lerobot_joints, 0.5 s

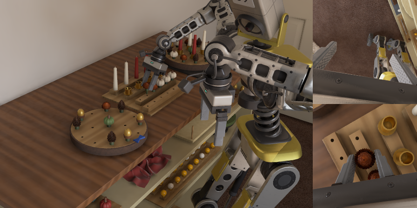R joints 56 106 -86 113 -78 38 -31, 325 -454 78, 37 21 -91, 50 -87 0, 39. L joints 7 115 19 119 125 -99 35, 296 341 356, 0 0 -100, 0 -100 0, 110. Torso joints 422. Base. Camera 608 1184 914, -17 -86 -49, -98 18 3
{"right_j1.pos": 56.1, "right_j2.pos": 105.9, "right_j3.pos": -85.8, "right_j4.pos": 113.1, "right_j5.pos": -78.5, "right_j6.pos": 37.7, "right_j7.pos": -31.2, "right_grip.pos": 35, "left_j1.pos": 6.5, "left_j2.pos": 115.2, "left_j3.pos": 19.4, "left_j4.pos": 119.0, "left_j5.pos": 125.0, "left_j6.pos": -98.6, "left_j7.pos": 34.7, "left_grip.pos": 100, "t1.pos": 422.0, "forward.pos": 0.0, "left.pos": 0.0, "turn_left.pos": 0.0}

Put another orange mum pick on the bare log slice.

{"right_j1.pos": 57.5, "right_j2.pos": 100.0, "right_j3.pos": -70.7, "right_j4.pos": 119.9, "right_j5.pos": -86.9, "right_j6.pos": 51.7, "right_j7.pos": -10.9, "right_grip.pos": 0, "left_j1.pos": 6.6, "left_j2.pos": 115.2, "left_j3.pos": 19.4, "left_j4.pos": 119.0, "left_j5.pos": 125.0, "left_j6.pos": -98.7, "left_j7.pos": 34.7, "left_grip.pos": 100, "t1.pos": 422.0, "forward.pos": 0.0, "left.pos": 0.0, "turn_left.pos": 0.0}
